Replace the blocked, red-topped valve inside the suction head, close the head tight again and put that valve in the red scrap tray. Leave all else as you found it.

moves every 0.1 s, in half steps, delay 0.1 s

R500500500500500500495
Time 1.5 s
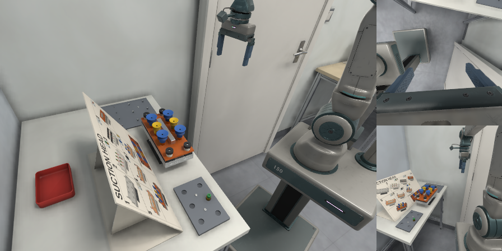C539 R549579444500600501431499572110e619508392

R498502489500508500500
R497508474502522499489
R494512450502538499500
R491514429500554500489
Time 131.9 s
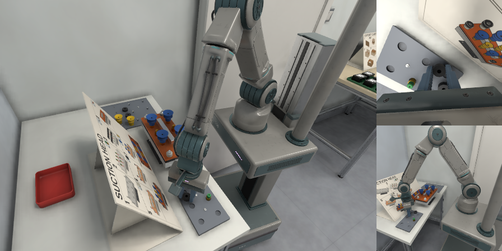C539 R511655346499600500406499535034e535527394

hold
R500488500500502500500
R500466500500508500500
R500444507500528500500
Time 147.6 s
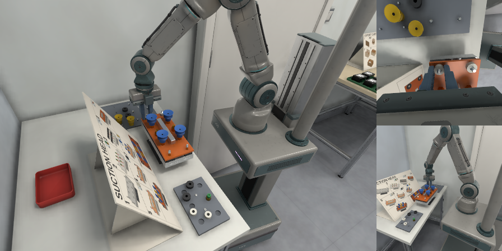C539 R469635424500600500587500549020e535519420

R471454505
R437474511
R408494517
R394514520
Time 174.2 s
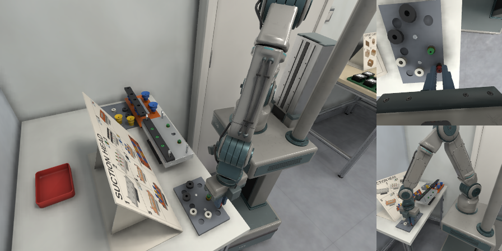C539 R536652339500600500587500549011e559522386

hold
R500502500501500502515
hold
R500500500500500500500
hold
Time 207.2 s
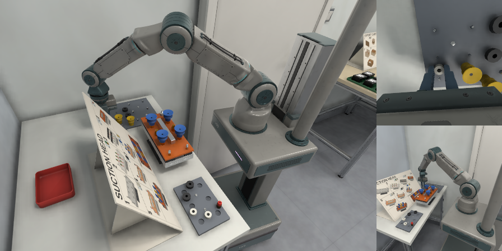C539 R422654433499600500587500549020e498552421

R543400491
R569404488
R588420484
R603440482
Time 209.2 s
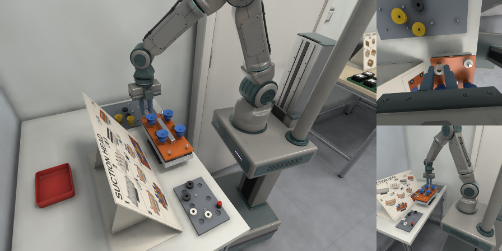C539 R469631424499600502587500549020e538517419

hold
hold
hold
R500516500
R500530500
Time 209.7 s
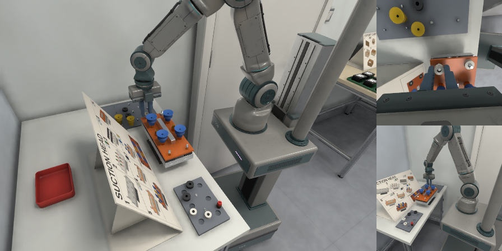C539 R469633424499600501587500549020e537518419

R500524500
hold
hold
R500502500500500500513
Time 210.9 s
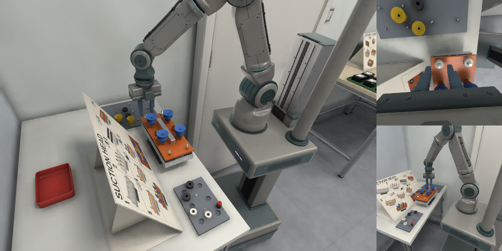C539 R470629423499600501587500549033e540516419

R551428417
R560448405499500498500
R563460398
R566472395
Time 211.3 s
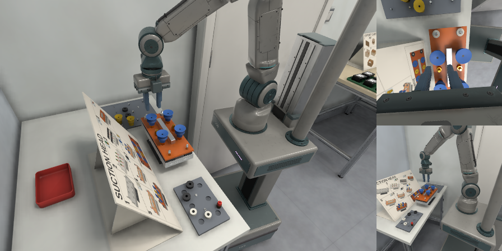C539 R480613407499600501587501549033e555511422

R568482394
R567490392
R567494392
R568500391
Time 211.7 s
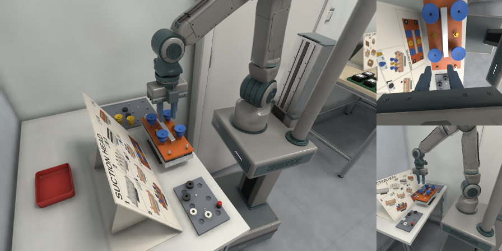C539 R492609388499600501587501549033e563509422

R568508391
R567516392
R565522393
R566532395497498499500
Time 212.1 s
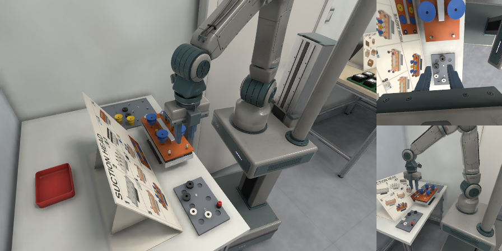C539 R508610362499600501587500549033e564510416

R563542398
R560558408
R551574417
R538594438
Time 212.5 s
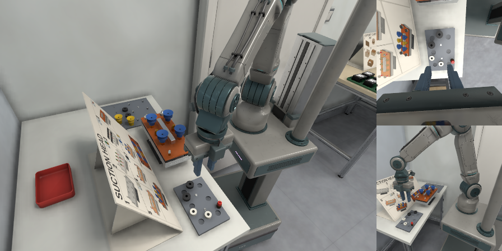C539 R522619340499600501587501549033e561514403

R520612467
R507610489
R500592500
R498560501
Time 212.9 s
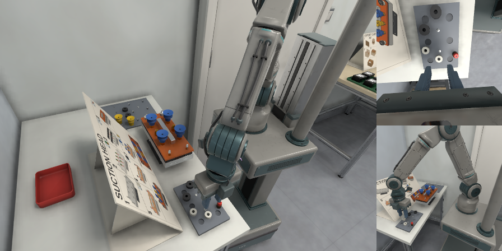C539 R527640331499600501587500549033e557521388

R498526501
hold
hold
hold
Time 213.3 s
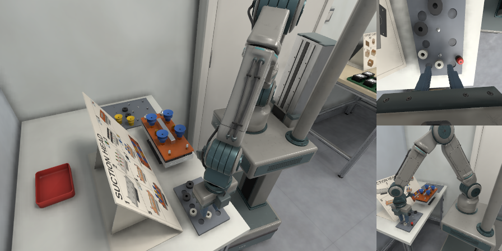C539 R527648331499600500587501549033e555524384

R499516503
R499530503
R500534500
R500528500
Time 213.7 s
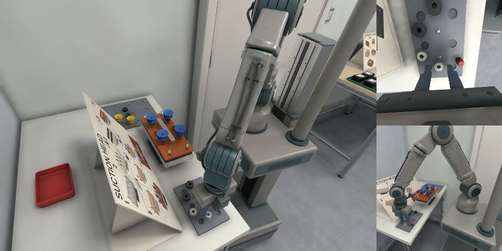C539 R527651332499600500587501549033e554526382

R501516502
hold
hold
R500498500500500500467
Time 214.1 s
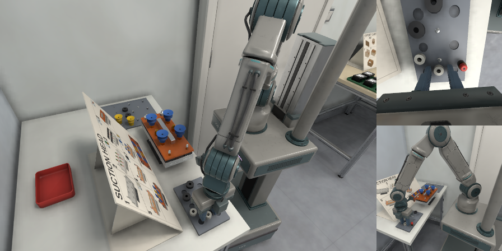C539 R527655332499600500587501549033e553528380

hold
hold
R500500500
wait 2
R498470504
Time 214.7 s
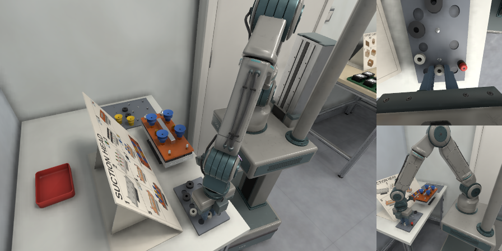C539 R527655332499600500587501549020e553528380

R492440509
R475418533
R457414557
R445422576
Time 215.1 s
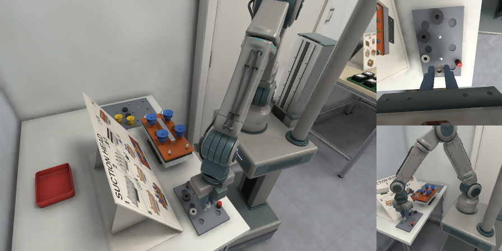C539 R524642336499600500587501549020e555522387

R437434587
R433446592
R433456595
R429470597
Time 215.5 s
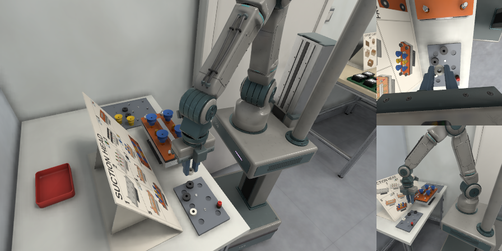C539 R510629355499600500587501549020e556515403

R430484594
R441502581
R456514560
R477512532
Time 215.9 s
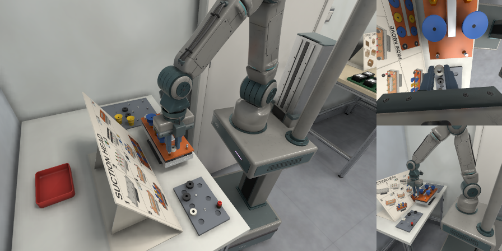C539 R497627373499600500587501549020e554513411

R492504509
R500500500
hold
R500502500
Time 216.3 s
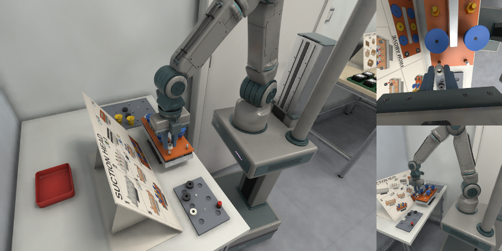C539 R495628375499600500587501549020e553513412

R500510500
R500520500503500501500
R500524500
R500522500
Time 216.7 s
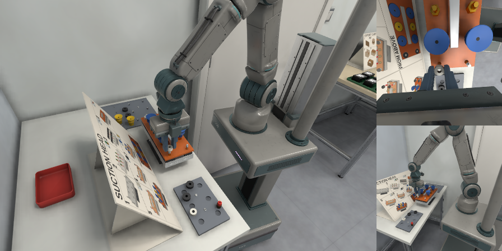C539 R495631375499600501587500550020e552514410

R500512500
hold
hold
R501516502
R500528500
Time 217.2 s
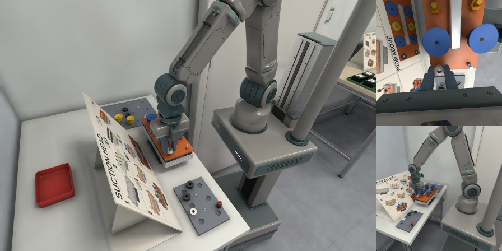C539 R495633375499600501587500549020e550515409

R500524500
R500508500
hold
hold
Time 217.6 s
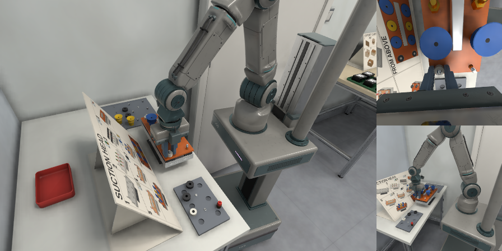C539 R495637375499600501587500549020e548516407

R500500500500500500513
hold
hold
hold
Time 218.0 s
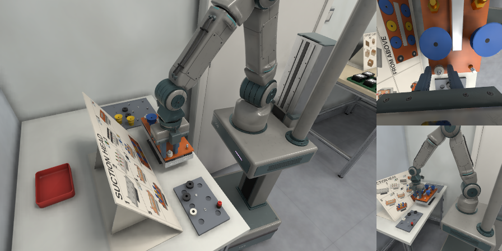C539 R495637375499600501587500549033e548516407

R500496500
R500476500
R501456495
R513460474
R525480448
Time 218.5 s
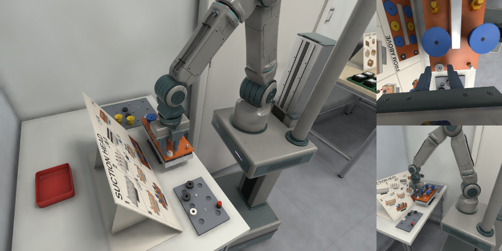C539 R495632375499600501587500549033e551514409

R538506422
R546526408499500498500
R549542402
R548548403
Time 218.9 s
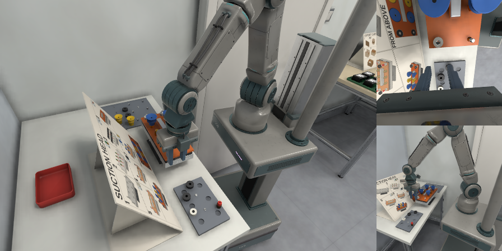C539 R503632361499600501587500549033e552516404

R547552406498500501500
R544552412
R537548428
R526540450497500499500
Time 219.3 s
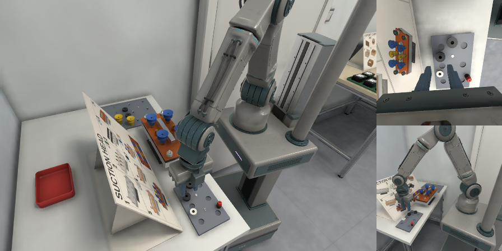C539 R513643340499600501587500549033e551522389

R513522474
hold
hold
hold
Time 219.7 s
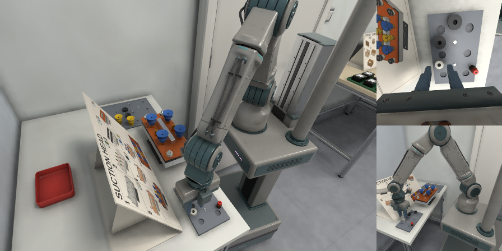C539 R516648333500600500587500549033e550526383

R498516501
R500530500
R501534502
R501528502
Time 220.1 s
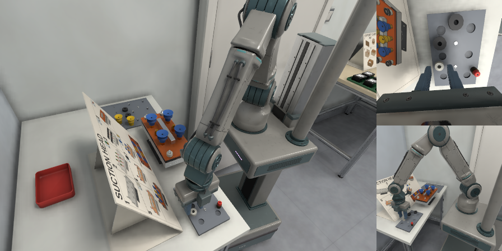C539 R516650334499600500587501549033e549527382

R501516502
R500506500
hold
R500500500500500500467
